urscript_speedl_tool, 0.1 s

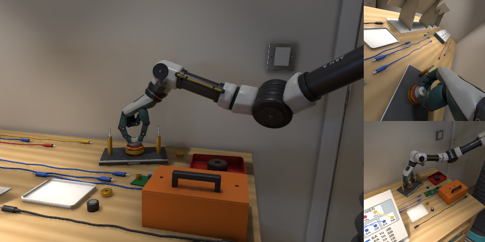R -140 251 811, 0 100 0, -100 0 2, 19, tips 15 30 124, 24 64 125, 6 64 125, -10 40 63, -21 39 57. Base. Camera 1138, 1 23 97, 100 -3 0

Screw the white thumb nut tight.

speedl(in_tool([0.000, 0.006, 0.001, 0.00, 0.00, 1.69]), a=5)
rq_move(245)
set_thumb([0.001, -0.010, 0.006])
set_index([0.000, 0.000, 0.000])
set_middle([0.000, 0.000, 0.000])
set_ring([0.000, 0.001, -0.022])
set_little([0.000, 0.000, 0.000])
set_base([0.000, 0.000, 0.00])
